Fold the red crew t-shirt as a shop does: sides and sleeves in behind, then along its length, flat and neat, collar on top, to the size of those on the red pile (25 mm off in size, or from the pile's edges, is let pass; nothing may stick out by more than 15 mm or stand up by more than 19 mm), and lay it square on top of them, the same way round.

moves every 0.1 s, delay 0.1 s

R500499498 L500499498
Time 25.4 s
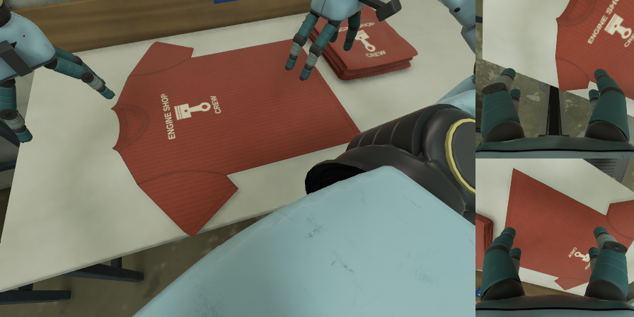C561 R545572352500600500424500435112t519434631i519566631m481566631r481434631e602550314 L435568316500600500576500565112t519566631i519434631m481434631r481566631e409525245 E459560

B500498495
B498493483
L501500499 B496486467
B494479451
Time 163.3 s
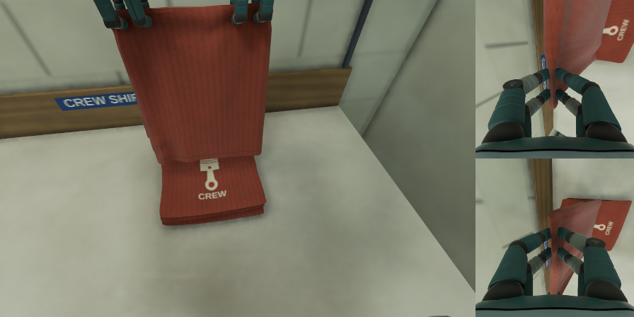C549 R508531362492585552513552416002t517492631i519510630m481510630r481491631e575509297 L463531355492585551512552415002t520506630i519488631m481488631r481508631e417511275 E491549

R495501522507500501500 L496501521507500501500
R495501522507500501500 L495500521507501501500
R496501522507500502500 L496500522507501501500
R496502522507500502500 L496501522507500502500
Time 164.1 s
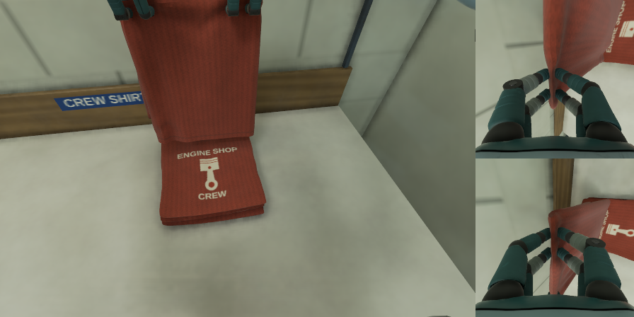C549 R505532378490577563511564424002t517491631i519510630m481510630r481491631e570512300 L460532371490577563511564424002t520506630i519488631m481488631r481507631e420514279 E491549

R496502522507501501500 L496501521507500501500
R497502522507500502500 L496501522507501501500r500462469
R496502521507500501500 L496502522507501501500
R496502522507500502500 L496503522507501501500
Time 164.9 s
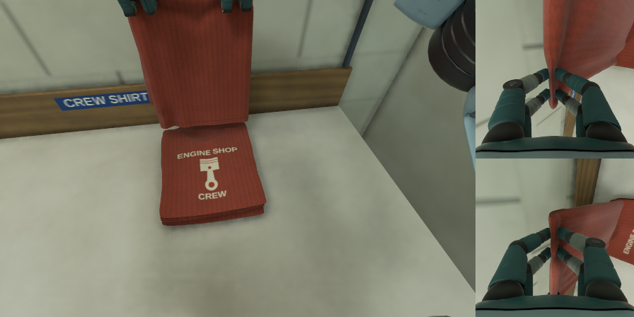C549 R502534395489566574510575434002t517491632i519510630m481510630r481490631e563517304 L457534388489567574510575434002t520506630i519487631m481488631r481507630e424518284 E491549

R497505521507500502500 L496505521507500501500
R496505521507500502500 L496504521507500501500
R496505519507500501500 L496505519506500501500
R497504518506501501500i500462471 L497504518506500501500
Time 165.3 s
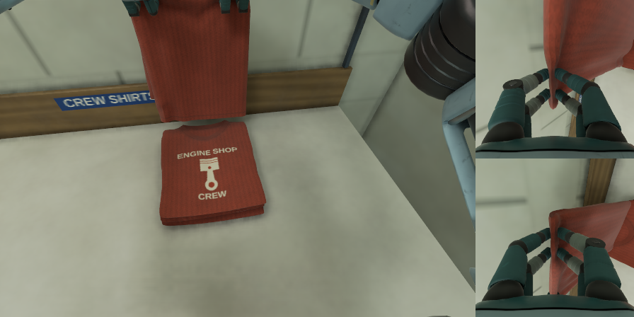C549 R501536403488561578509579440002t517491632i519509630m481509630r481490631e559520305 L455536396488561578509579440002t520505630i519487631m481488631r481507630e428521286 E491549

R498504515505501501500 L498504515506500501500
R499503513505501501500 L498504513505501501500
R498503510504500501500 L498503510504501501500
R499502509504500501500 L498502508504500501500
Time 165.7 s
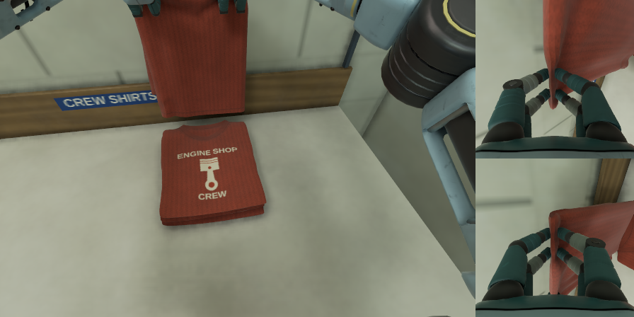C549 R500538409488556582508583444002t517491632i519509630m481509630r481490631e555523306 L455538402488556582508583444002t520505630i519487631m481488631r481507630e431524288 E491549

R499501506 L499501506
R500501504 L500501504
hold
R500500499501500500500m500462471
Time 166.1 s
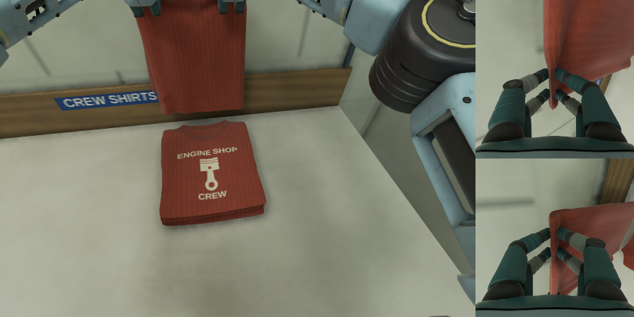C549 R499538412488554583508584447002t517491632i519509629m481509630r481490632e552525307 L454538406487554583508584447002t520505630i519487631m481488631r481507630e433525289 E491549

R500499498 L500499498
hold
hold
hold
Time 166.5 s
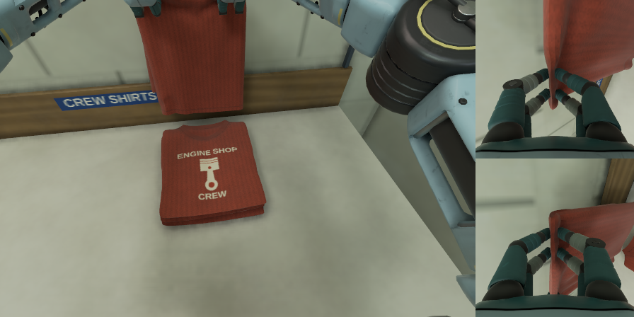C549 R499539413488553584508585447002t517491632i519509629m481509630r481490632e552525307 L454538406487553584508585447002t520505630i519487631m481488631r481507630e434526290 E491549

hold
hold
hold
R501499496 L500499496
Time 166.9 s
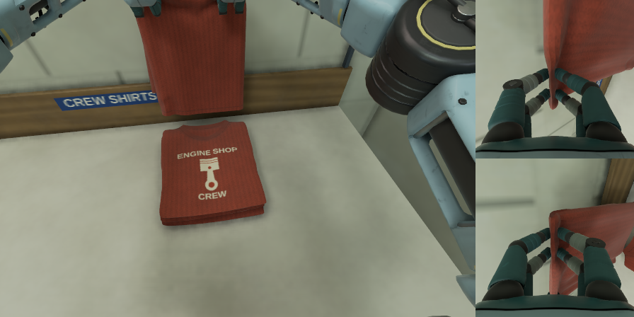C549 R499539413488553584508585447002t517491632i519509629m481509630r481490632e552525307 L454538406487553584508585447002t520505630i519487631m481488631r481507630e434526290 E491549

hold
hold
hold
R501499498
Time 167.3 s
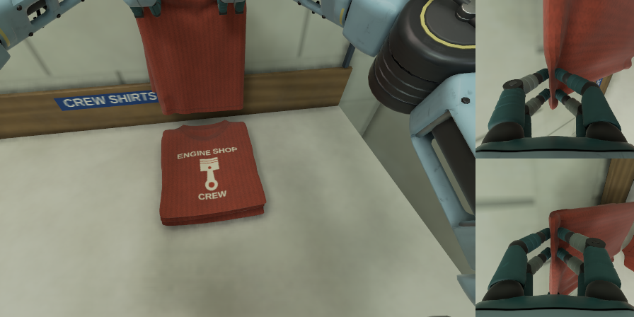C549 R499538413488553584508585447002t517491632i519509629m481509630r481490632e552525307 L454538406487553584508585447002t520505630i519487631m481488631r481507630e433525289 E491549

hold
hold
hold
hold
hold
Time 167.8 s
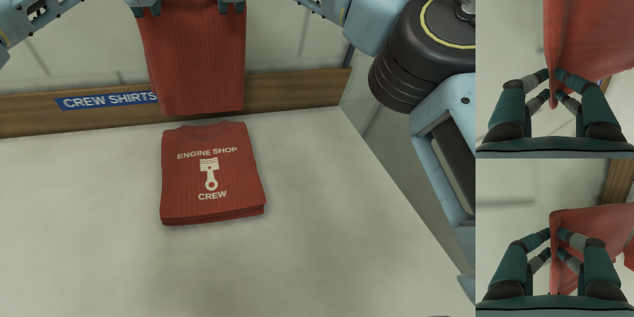C549 R499538413488553584508585447002t517491632i519509629m481509630r481490632e552525307 L454538406487553584508585447002t520505630i519487631m481488631r481507630e433525289 E491549

hold
hold
hold
hold
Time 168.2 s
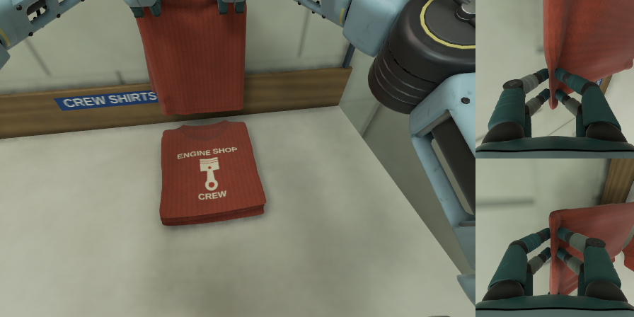C549 R499538413488553584508585447002t517491632i519509629m481509630r481490631e552525307 L454538406487553584508585447002t520505630i519487631m481488631r481507630e433525289 E491549

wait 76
R501501498 L501501498
R501503498 L501503498
R501506498 L500506498
R501508497 L500508498
R501511497 L500511497
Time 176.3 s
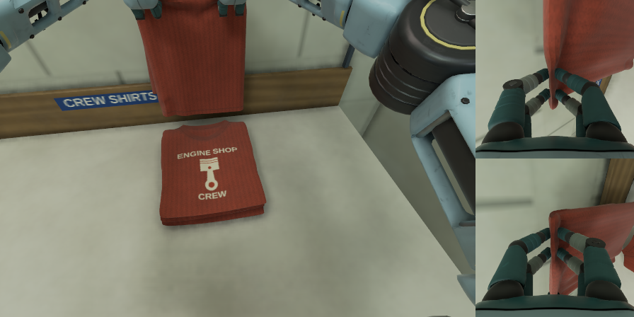C549 R499540413488553584508585447002t517491632i519509629m481509630r481490631e553525307 L454540406487553584508585447002t520505630i519487631m481488631r481507630e433526290 E491549

R500513497 L500513497
R500516498499500500500 L500516497500501499500
R500518497 L500518497
R501519495498500500500 L500518495499500500500
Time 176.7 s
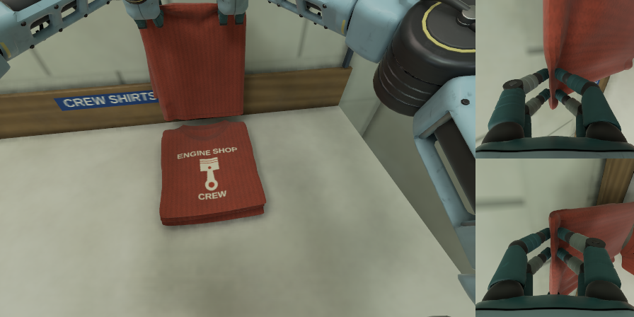C549 R499545412488554583508584447002t517491632i519509629m481509630r481490631e555526308 L454545406488553584508585447002t520505630i519487631m481488631r481507630e431527290 E491549

R502518492498500500500 L501518492498500500500
R503515488498500500500 L502516488497500500500
R503514485498500500500 L502514485
R503513484498500500500e512497499 L502513484498500500500
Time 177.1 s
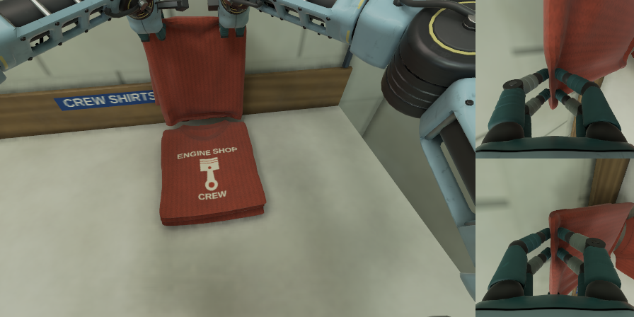C549 R500551410488556582508583445002t517491632i519509629m481509630r481490631e558527308 L454551403488555582508583445002t520505630i519487631m481488631r481507630e427528289 E491549

R503514484497500500500 L502514484498500500500
R502514484497500500500 L502514485497500500500
R503514485497500500500 L502514485497500499500
R502514485497500500500 L503514485497501499500
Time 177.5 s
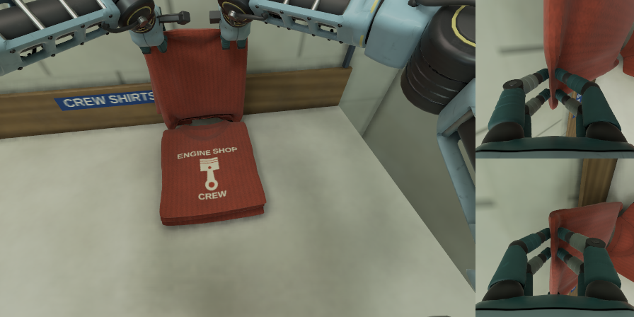C549 R500556405488558581508582443002t517491632i519509629m481509630r481490631e563526308 L455556399488557581508582443002t520505630i519487631m481488631r481507630e423528288 E491549

R503514484497500500500 L502514484497500500500
R503514484 L502514484497500500500
R503514484498500500500 L502514484e494499497
R503514484498500500500 L503514484498500500500
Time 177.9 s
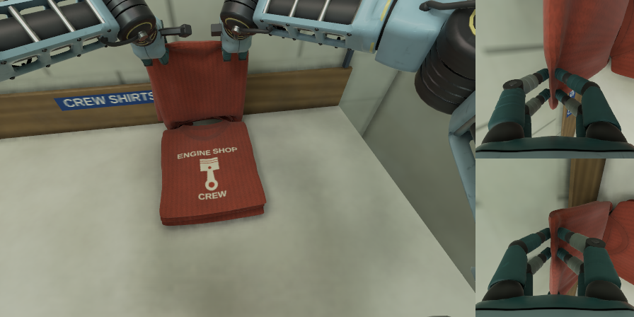C549 R501561400488560579508580441002t517491632i519509629m481509630r481490631e567526308 L456561394488560579509580440002t520505630i519487631m481488631r481507630e419528286 E491549

R502514484497500500500 L502513484498501500500
R503514484 L502513484
R502514485498500500500 L502514484498500500500
R503514485498500499500 L502514484498500500500
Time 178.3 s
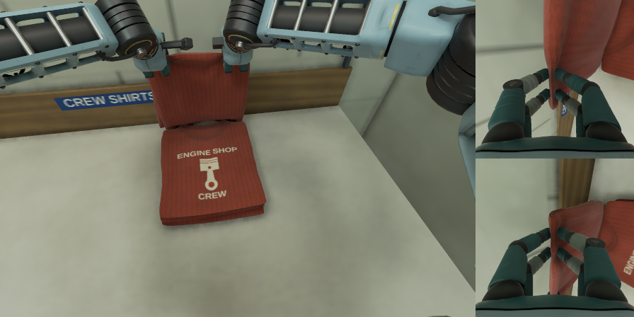C549 R502566395488562578509579439002t517491632i519509630m481509630r481490631e570526307 L456566389489562578509579439002t520505630i519487631m481488631r481507630e416528285 E491549

R503514484 L502514485497500500500
R503514484497500499500 L503514485
R502513484 L502514484498500500500
R502513484497500500500 L503514484498500499500
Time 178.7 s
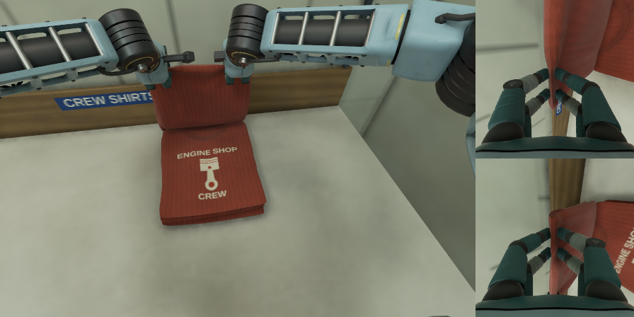C549 R502572390488564576510577437002t517491632i519509630m481510630r481490631e573526307 L457572384489564576509577437002t520505630i519487631m481488631r481507630e414528284 E491549

R502513484 L502514484497500500500
R503514484497501500500 L502514484497500500500
R503514485 L502513484497500500500
R503514484497500500500e503500500 L503513484
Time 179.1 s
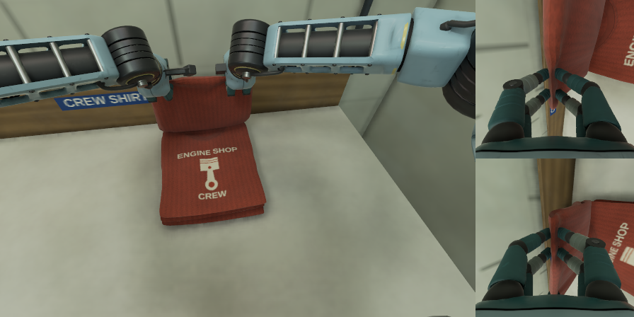C549 R503577385489566574510575435002t517491632i519509630m481510630r481490631e575527307 L458577379489566574510575435002t520505630i519487631m481488631r481507630e411529283 E491549

R502513484498500500500 L503513484498500500500
R503513484497500500500 L503513484498500500500
R503513484 L502513484497500500500
R503513484497500500500 L502513484
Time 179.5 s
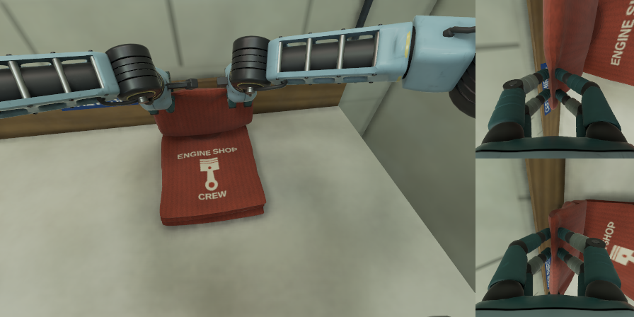C549 R504582380489568572510573433002t517491632i519509630m481510630r481490631e577527307 L459582373489568573510574433002t520505630i519487631m481488631r481507630e409530282 E491549

R502513484 L502514484497500500500
R502513484497500499500 L502514484
R502513484 L502513484497501499500
R503513484497500500500 L503513484
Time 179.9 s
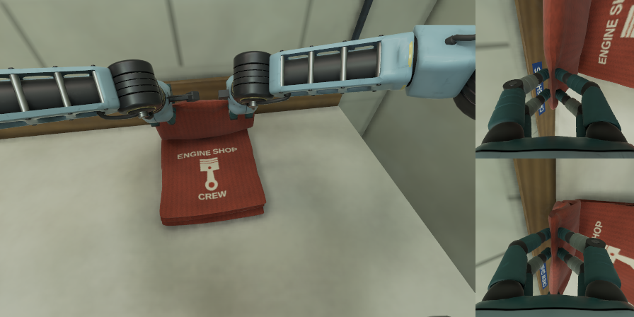C549 R505587375489570571510571431002t517491632i519509630m481510630r481491631e579528307 L459587368489570571510572431002t520505630i519487631m481488631r481507630e408531281 E491549

R503513484 L503513484497500499500
R503513484497501500500 L503513484
R503513484 L503513484497500500500
R502512485498500499500 L502512485
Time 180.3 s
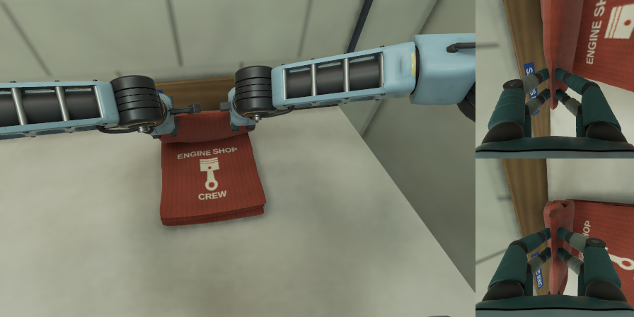C549 R505591370489572569510570429002t517491632i519509630m481510630r481491631e580530307 L460591363490572569511570429002t520505630i519487631m481488631r481507630e406532281 E491549

R502511486498500500500 L502511487498500500500
R502509488498500500500 L502509489498500500500
R502508490498500500500e499500500 L502507490
R501505493 L501505492
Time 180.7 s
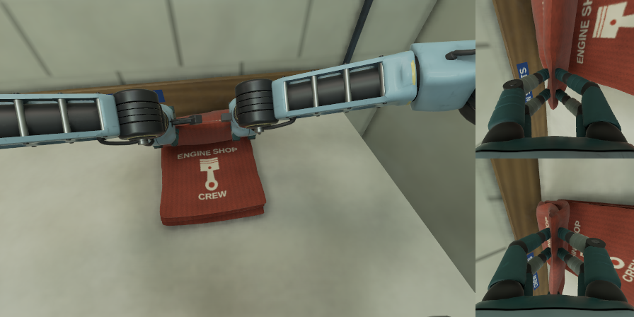C549 R506595366489573567510568427002t517491632i519509630m481510630r481491631e581531307 L461595359490573567511568428002t520505630i519487631m481488631r481507630e405534281 E491549

R501503494499500500500 L500504494499500500500
L500502496
R501501497
hold
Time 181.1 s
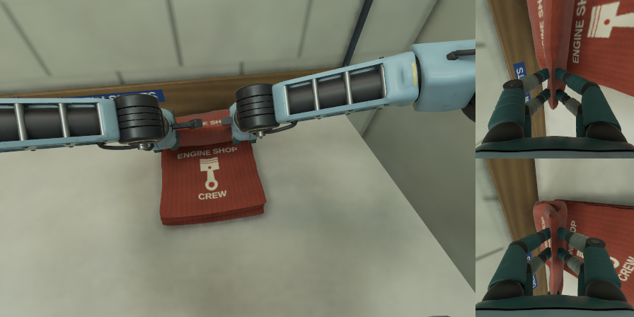C549 R506597364489574566511567427002t517491632i519509630m481510630r481491631e582530307 L461597357490574567511567427002t520505630i519487631m481488631r481507630e405534280 E491549

R500500499
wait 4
R500499500
L500500500
hold
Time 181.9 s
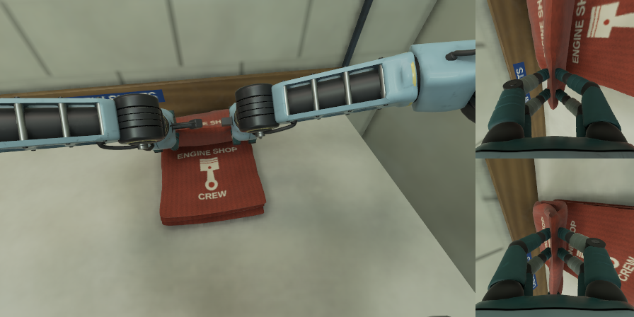C549 R506597364489574566511567427002t517491632i519509630m481510630r481491631e581530307 L461597357490574567511567427002t520505630i519487631m481488631r481507630e405534280 E491549

hold
hold
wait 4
R501500497 L501500497
R501501495 L501500495
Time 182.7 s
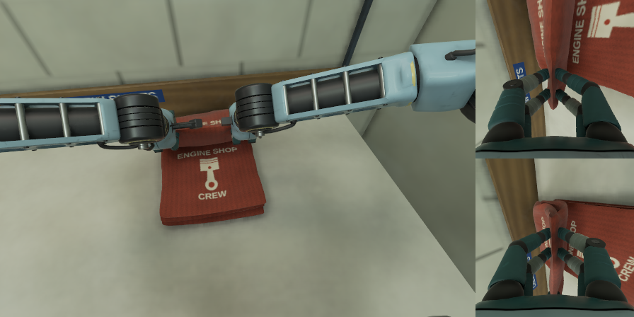C549 R506597364489574566511567427002t517491632i519509630m481510630r481491631e581530307 L461597358490574567511567427002t520505630i519487631m481488631r481507630e405534280 E491549

R501502493499500500500 L501502493499501500500
R501503491 L501503491
R502504488498501499500 L501504488498500500500
R502505486497501499500 L502505486498500500500
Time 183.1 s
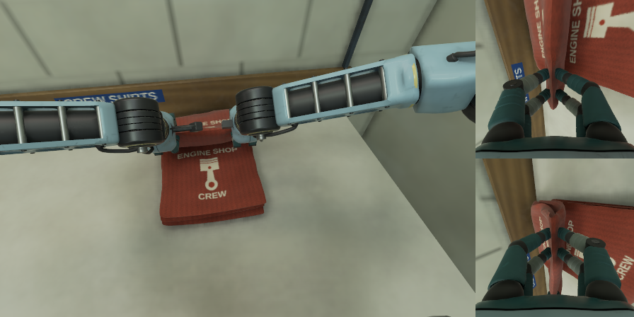C549 R506598362489575566511567426002t517491631i519509630m481510630r481491631e582531307 L461598355491575566511567426002t520505630i519487631m481488631r481507630e405534280 E491549

R502506485 L502505485497500500500
R502506485497500500500 L503506485497500500500
R503506485 L503506485497500500500
R503506484497500500500 L503506485497500500500
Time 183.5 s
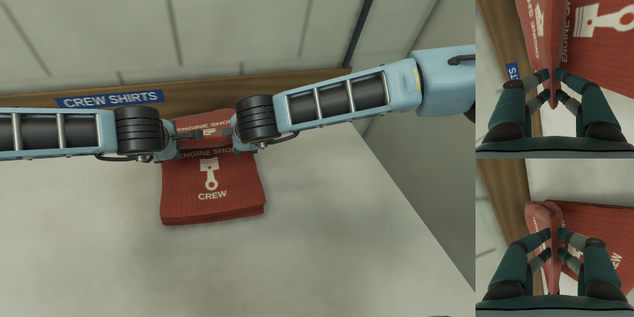C549 R507600357490577564511564424002t517491631i519510630m481510630r481491631e582531307 L462600351491576564511564424002t520505630i519487631m481488631r481507630e404534280 E491549

R503506485497500499500 L503506485
R502506485497500499500 L502506485497500499500
R502506485 L502506484e500498499
R502506484497500500500 L502506485497500500500e499498499
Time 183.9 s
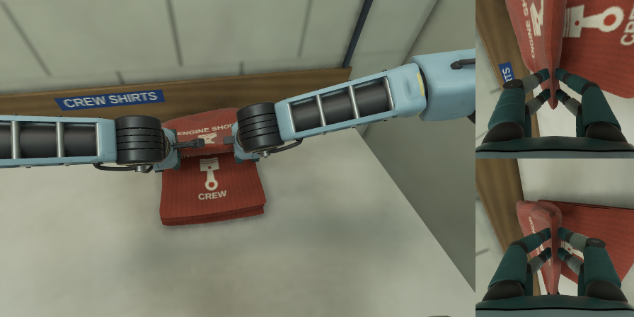C549 R508602353491579561512562422002t517491631i519510630m481510630r481491631e583532306 L463602346491578561512562422002t520505630i519487631m481488631r481507630e403535279 E491549

R503506484 L503506484
R503506484497501500500e499499500 L503506485497501500500
R502506485497501499500 L502506485497501500500
R502506485 L502506485497500499500
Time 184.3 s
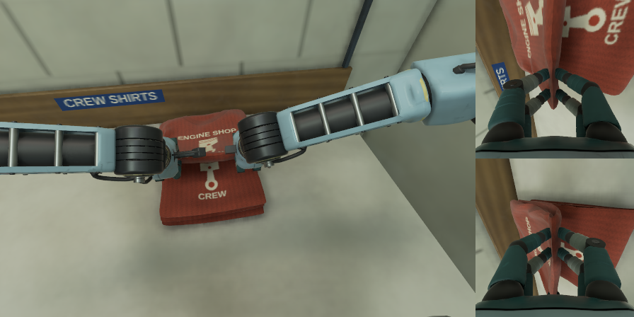C549 R509605347491580559511560421002t517491631i519510630m481510630r481491631e584532306 L464605341491580559511560421002t520506630i519487631m481488631r481507631e403535279 E491549

R502506485497500499500 L502507484497500500500
R502506485 L502506485
R502505486497500500500 L502505487498500500500
R502504488 L502504488498500500500
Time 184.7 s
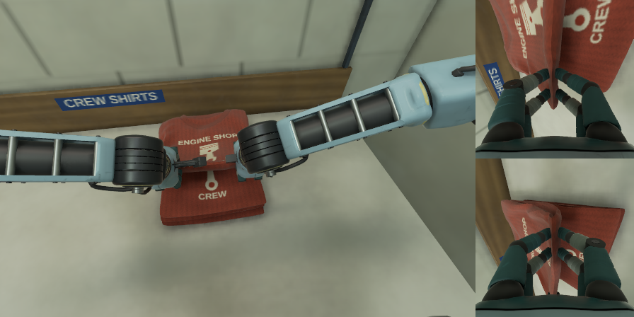C549 R509607343492582557512558419002t517491631i519510630m481510630r481491631e584532306 L464607336492582557511558419002t520506630i519487631m481488631r481507631e402535279 E491549

R502503491 L502503491
R501503493499500500500 L501502493
L501501495499500500500
hold
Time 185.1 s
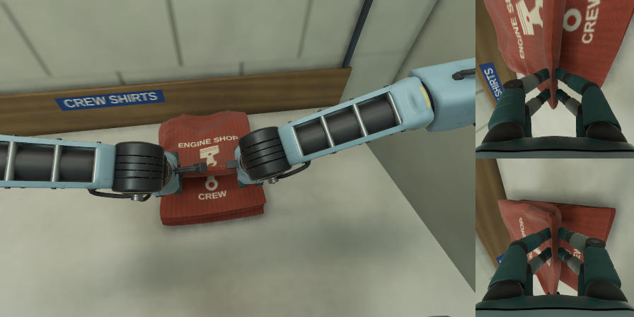C549 R510608340492583556512556418002t517491631i519510630m481510630r481491631e584533306 L465608333492583556512556418002t520506630i519487631m481488631r481507631e402536279 E491549

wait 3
R501499498
hold
hold
R500499499
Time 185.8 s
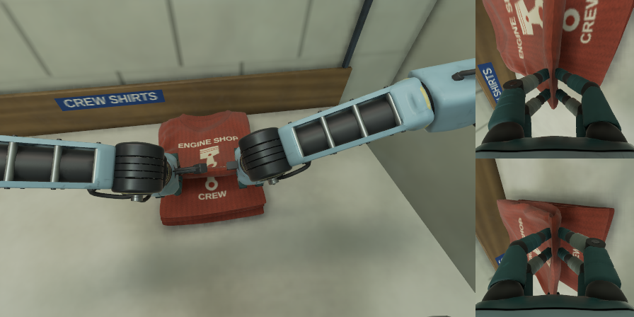C549 R510609340492583555512556418002t517491631i519510630m481510630r481491631e585533306 L465608333492583555512556418002t520506630i519487631m481488631r481507631e402536279 E491549

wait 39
R501500498 L500500498
R501501496 L501501497
R501502494499500500500 L501502495
R501503493 L501503493499501500500
R501504492498500499500 L501505491
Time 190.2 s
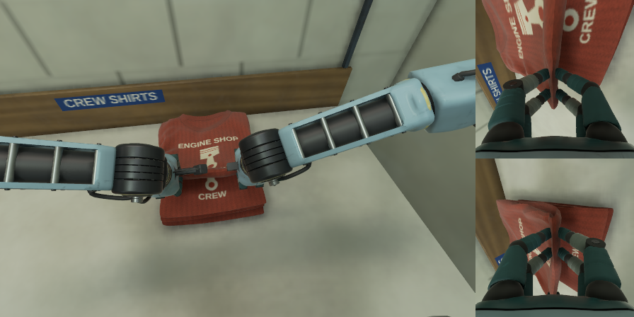C549 R510609339492583555512556418002t517492631i519510630m481511631r481491631e585533306 L465609332492583555512556418002t520506630i519487631m481488631r481507631e402536279 E491549

R501505491 L501506491498500499500
R501506490498500500500 L501507490498500499500
R502507490498500500500 L501507490497500499500
R502507490497501500500 L501507490
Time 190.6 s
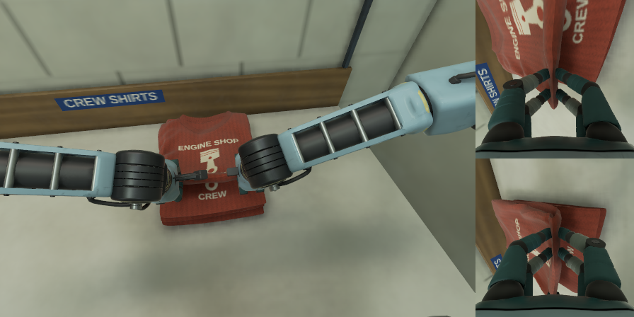C549 R510611336492584554513554417002t517492631i519510630m481511631r481491631e584534307 L465611330493584554512554417002t520506630i519487631m481488631r481507631e401537278 E491549

R502508490 L501507491498500500500
R501508491497500500500 L501508492498500500500
R501509492e497501501 L501509492498500500500
R501508493498500500500e497501501 L502509492498500500500
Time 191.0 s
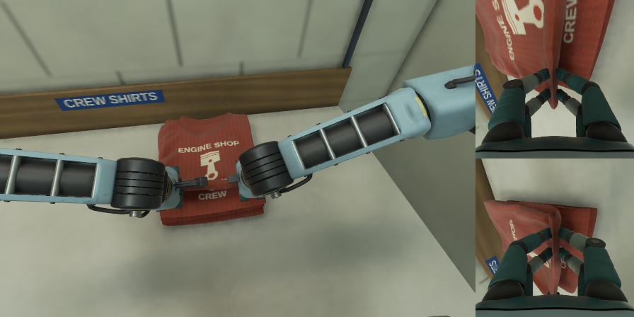C549 R511614333493585551512552415002t517492631i519510630m481511631r481491631e584535307 L465614327493585552512552416002t520506630i519487631m481488631r481507631e401538279 E491549

R501509493498500500500 L502509493498500500500
R501509493m500460469 L501509493498500500500
R502510493498500499500 L501509494498500500500
R502510494498500499500 L501510494498501500500
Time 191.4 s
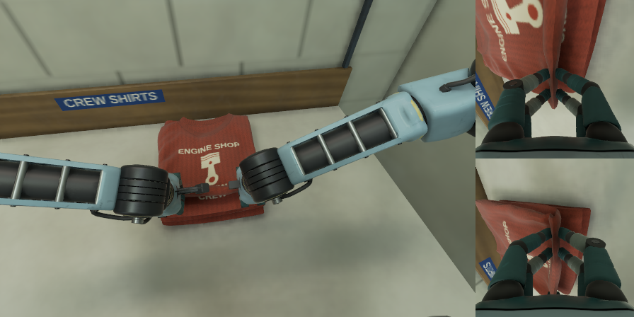C549 R511617331493587549513550414002t517492631i519510630m481511631r481491631e584536308 L466617325493586550513550415002t520506630i519487631m481488631r481507631e402540279 E491549

R501510494 L501510494498501499500
R501509495498500500500 L501509495498500499500
R501507496498500500500 L500508496498500500500
R501505497 L500506497
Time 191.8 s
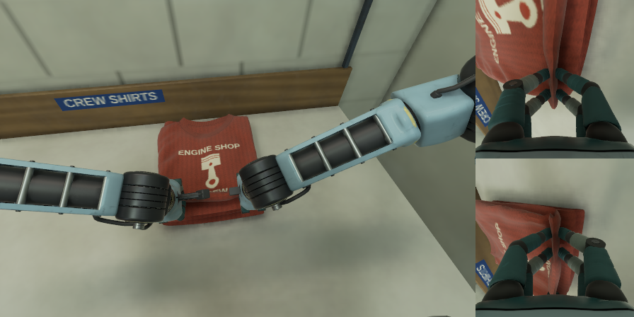C549 R511621329493588548513548413002t517492631i519510630m481511631r481491631e583538308 L466620323494588548513548413002t520506630i519487631m481488631r481508631e402541280 E491549

R501504498 L500505497
R500504498499501500500 L500503498499500500500
hold
Lr500461468
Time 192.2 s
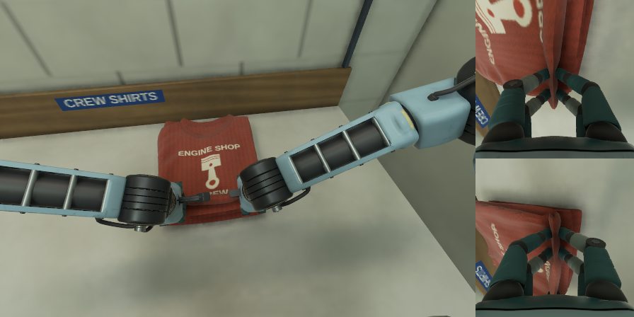C549 R511622329493588547513547413002t517492631i519510630m481511631r481492631e583538309 L466622322493588547512548413002t520506630i519487631m481488631r481508631e402542280 E491549

hold
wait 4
R501500499498499500500t501526484i500464475m500463474r500535474 L501499499499500500500t499476485i500538473m500537474r500465473
R501499499497499500500t501509493i500483490m500482489r500516489 L501498499497500499500t499493494i500520489m500518489r500484489
R501499498496500499500t501488499i500508500m500507499r500490499 L501497498496500499500t499514500i500494499m500493499r500510499
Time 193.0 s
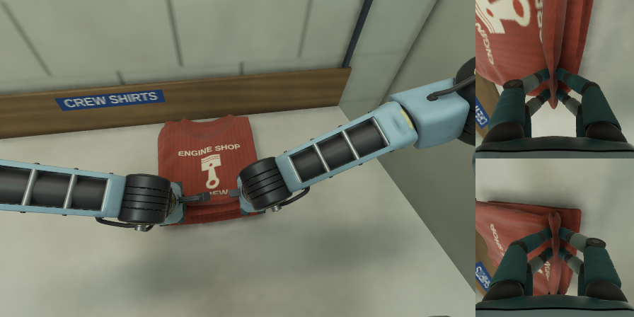C549 R511622329493588546513547412003t517492631i519510630m481511631r481491631e583538309 L466622322493588546513547413003t520506630i519487631m481488631r481508631e402542280 E491549

R501499497495500499500t501481500i500518501m500517500r500481501 L501497497495499499500t499521501i500484500m500483500r500520500
R501498496495500499500t501480501i500521501m500520501r500479501 L501497496496500499500t499522501i500481501m500481501r500522501
R501497496495499500500i500514501 L501497496496500499500t499513501
R501498496496500500500t500496500i500505500m500505500r500494500 L501497496496500499500t500504500i500495500m500495500r500506500
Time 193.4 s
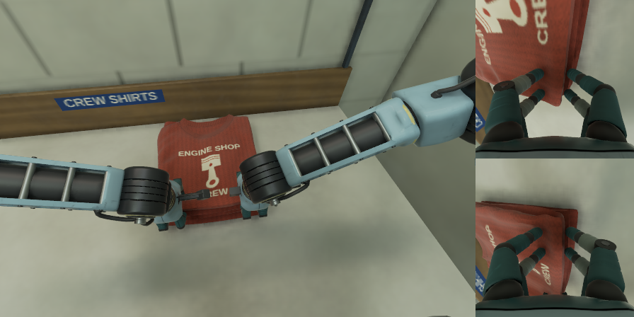C549 R512622328494591541514541410038t519472631i519527631m481526631r481474631e583538308 L466621321494591542514542410038t519528631i519474631m481474631r481526631e402542280 E491549

R501498496496500499500t500501500 L501498497495500500500t500499500r500501500
R501499496496500499500r500501500 L501498496495500500500m500501500r500498500
R500499496496500499500m500499500 L501499495495500500500
R500499495496500499500r500501500 L500499495496500499500r500499500
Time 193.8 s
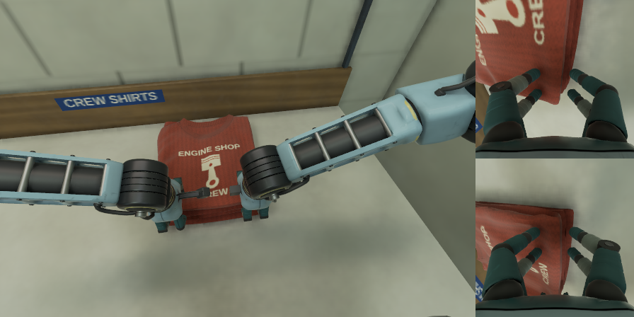C549 R512621327495593536514537408042t519471631i519529631m481529631r481471631e584538308 L467621320495593536514537408042t518529631i519471631m481471631r481529631e402541280 E491549

R501498494496500499500 L500499495496500499500
R501499494495500499500 L501499494496500499500
R501499494495500500500 L501499494496500499500
R501499494495500500500 L501499493496500499500
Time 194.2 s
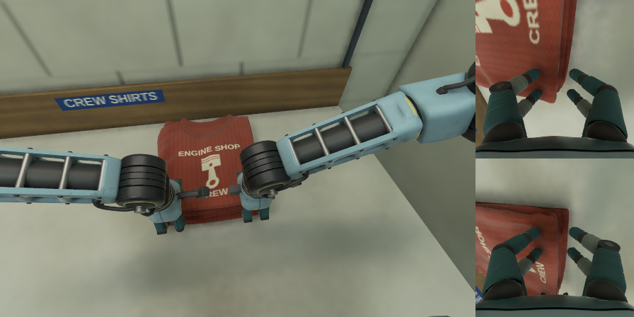C549 R512621325496595531514532406042t519471631i519529631m481529631r481471631e584537308 L467621319496595532514532406042t518529631i519471631m481471631r481529631e401541279 E491549

R501499494496500500500 L501499494496500500500
R501499495 L501499495497500500500
hold
hold
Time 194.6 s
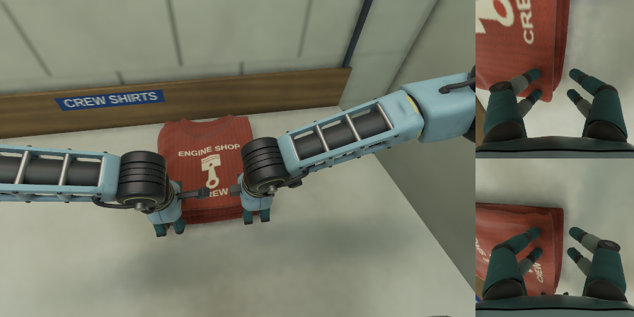C549 R512621323496596527514528405042t519471631i519529631m481529631r481471631e585538308 L467621317496596528514528405042t518529631i519471631m481471631r481529631e401541279 E491549

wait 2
R500495498499500499500t500488500i500512500m500512500r500488500e499496500 L500496498499499500500t500512500i500488500m500488500r500512500
R501490498498500499500t500476500i500524500m500524500r500476500e501491498 L500490497498498499500t500524500i500476500m500476500r500524500
R502482498497500499500t500467500i500534500m500534500r500466500 L499483497497496499500t500533500i500466500m500466500r500534500e497490496
R503477498496500499500t500477501i500527500m500528500r500472500 L497477496496494498500t500523501i500473500m500472500r500528500e497488494
